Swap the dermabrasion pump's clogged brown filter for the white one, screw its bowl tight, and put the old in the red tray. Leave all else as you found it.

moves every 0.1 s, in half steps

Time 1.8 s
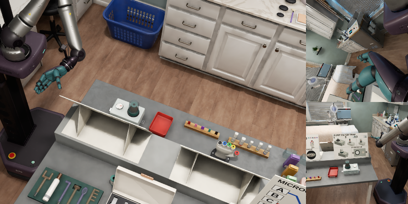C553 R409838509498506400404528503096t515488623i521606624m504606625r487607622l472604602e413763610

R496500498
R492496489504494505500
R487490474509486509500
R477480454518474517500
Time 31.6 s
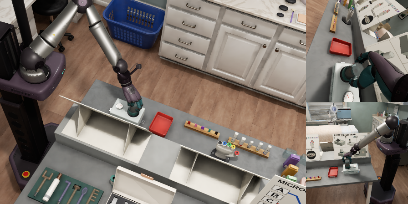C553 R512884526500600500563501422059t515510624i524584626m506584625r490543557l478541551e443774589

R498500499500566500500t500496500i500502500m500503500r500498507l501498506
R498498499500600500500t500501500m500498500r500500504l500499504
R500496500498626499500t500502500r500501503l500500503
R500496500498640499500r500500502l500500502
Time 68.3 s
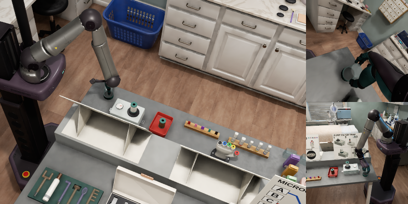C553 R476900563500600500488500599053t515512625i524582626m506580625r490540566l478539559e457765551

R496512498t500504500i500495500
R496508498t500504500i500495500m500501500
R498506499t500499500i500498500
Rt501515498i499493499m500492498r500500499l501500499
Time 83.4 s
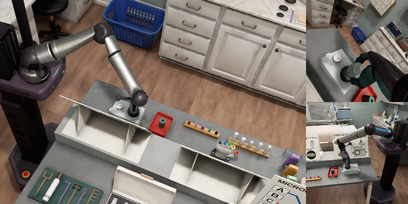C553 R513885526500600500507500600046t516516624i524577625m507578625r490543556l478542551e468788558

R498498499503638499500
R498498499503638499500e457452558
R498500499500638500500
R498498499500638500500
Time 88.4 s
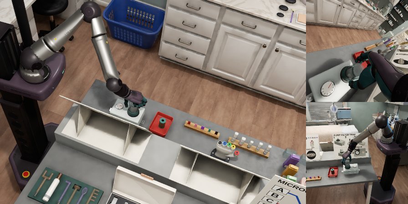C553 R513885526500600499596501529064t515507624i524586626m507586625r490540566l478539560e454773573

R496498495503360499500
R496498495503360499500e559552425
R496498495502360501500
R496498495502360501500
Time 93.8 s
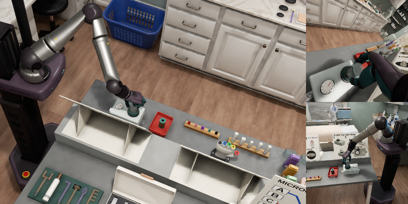C553 R513885526499600500599501515046t516515624i524576625m507577625r490542556l478542551e454775575

R496500498498634499500
R496500498498626499500
R499498497496620498500
R499498497498622499500e501446419
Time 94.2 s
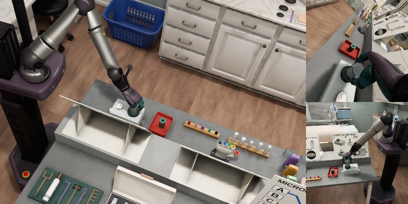C553 R513886526500600501583500444046t516516624i524576625m507577625r490542556l478542551e447765576

R499498497498628499500
R499498497500636500500
R498498499501640503500e546536475
R498498499501642503500
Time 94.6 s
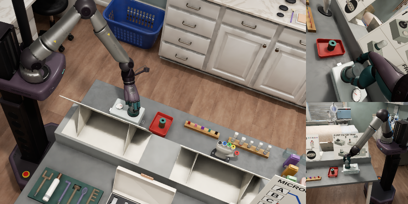C553 R513885526501600500522500402046t516515624i524576625m507576625r490542556l478542551e450764567

R497498501501642503500
R497498501499642502500
R498498499500636500500e562572456
R498498499502620501500
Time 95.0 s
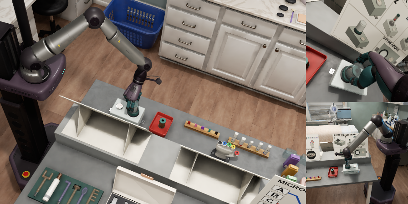C553 R512886526501600499444500417046t516515624i524576625m507576625r490542556l478542551e460775563

R498498499502598501500
R498498499502578501500
R497498501502562501500
R497498501500550500500t508543486i497479495m498478493r500501500
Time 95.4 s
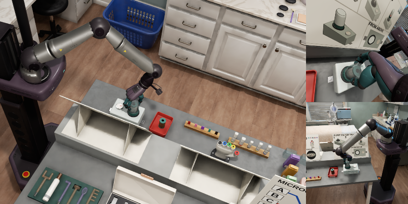C553 R512886526500600500411500455046t512515624i525575625m507577625r490542556l478542551e466782556

R497498501500538500500
R496498503500524500500t513543485m498476492
hold
R497498505503506499500t518543485
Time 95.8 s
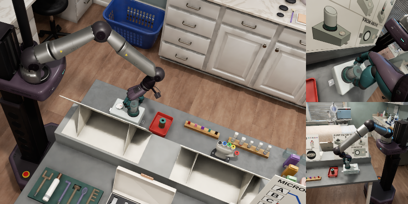C553 R513886525500600499405500469045t506516623i526574625m509578626r490543556l478542551e467784554

Rt519543485i495481495
Rt520544485
Rt517538489i496483496m497478493
Rt508517498i498493499m498491498
R497498505501502498500t500499500i500501500m500501500
Rt500497500i500503500m500502500
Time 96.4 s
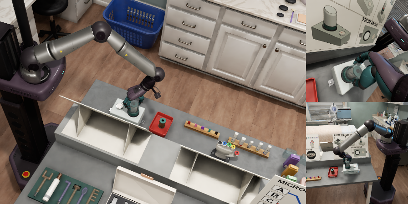C553 R513886525500600500405500469047t506515624i527575625m509579626r490543556l478542551e467783553

R498496504500500500500t500496500i500504500m500504500
R497478501500498500500t503487500i499513500m499513500r500500503l500499503
R498454499t506478500i498526499m498524500r500499504
R486420504t506482500i497522499m498517499r500496505l501498506
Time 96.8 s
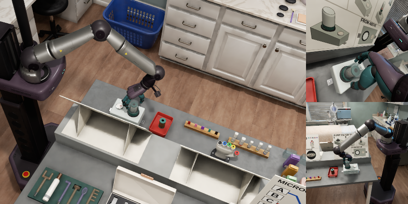C553 R512883526500600500405500469077t510501624i527592626m508594626r490542559l478541553e466782554

R474396513t505491500i497510499m499507499r500498505l501499503
R452388531t503499500i498500500r500500504
R433398543m499499500r500501503l500500502
R427418547r500500502
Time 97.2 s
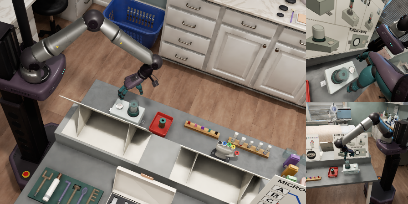C553 R507866530501600500405500468094t515492624i524602625m507601625r490541564l479540556e458768557

R435438540r500500502
R456462526l500500502
hold
R489494503
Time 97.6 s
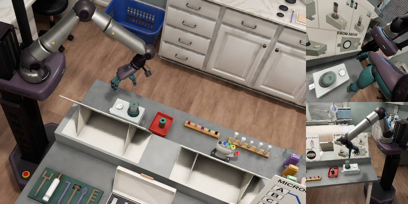C553 R498858536501600500405500468094t515492624i524601625m506601625r490541566l478540559e450760559

R496498500
hold
hold
hold
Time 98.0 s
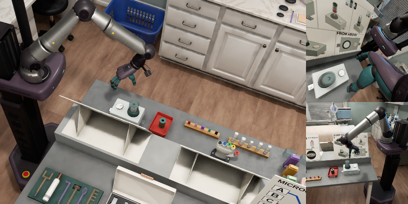C553 R498858536500600500405500469094t515492624i524601625m506601625r490541566l478540559e449760559

hold
hold
hold
hold
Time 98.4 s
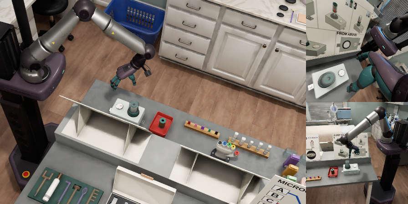C553 R498858536500600500405500469094t515492624i524601625m506601625r490541566l478540559e450760559

done
